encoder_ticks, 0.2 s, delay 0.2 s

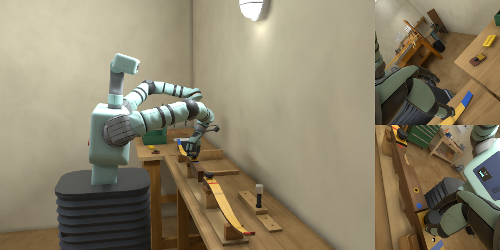R joints 114 8 -101 58 -89 130 -15, 412 55 137, 0 0 -100, -84 -54 0, 27, tips 13 19 104, 18 59 105, 3 58 105. L joints 116 83 -120 78 -119 149 -54, 410 476 218, 1 0 -100, 100 -1 1, 58, tips 13 -4 105, 17 -74 105, 3 -75 106. Torso joints 250. Base. Camera 88 -1505 583, 18 97 -18, 98 -19 -1
3342,2136,896,2703,1036,3529,1876,27,13,19,104,18,59,105,3,58,105,3367,2994,682,2936,691,3741,1439,58,13,-4,105,17,-74,105,3,-75,106,250,0,0,2048

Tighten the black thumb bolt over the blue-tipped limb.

3157,2316,1140,2878,1125,3222,2664,12,15,40,99,17,46,102,4,53,103,3368,2996,681,2938,690,3742,1439,58,13,-4,105,17,-74,105,3,-75,106,250,0,0,2048
